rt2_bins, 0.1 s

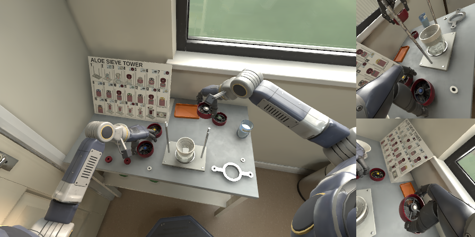R 538 -165 190, 0 1 -100, 90 44 0, 70, tips 16 4 124, 23 89 125, 6 88 125, -10 41 57, -21 41 52. L 463 113 55, 0 -1 -100, -58 82 -1, 92, tips 15 6 124, 24 -100 125, 6 -100 125, -10 -41 66, -22 -39 59. Base. Head -5 52. Camera 109 -7 684, 62 -5 -79, -9 -100 0

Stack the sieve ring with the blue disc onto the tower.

0 121 137 132 128 129 119 109 128 128 128 128 128 128 128 128 128 128 128 128 128 128 128 128 128 128 128 128 128 12 128 128 128 128 128 128 128 128 128 128 128 128 128 128 128 128 128 128 128 128
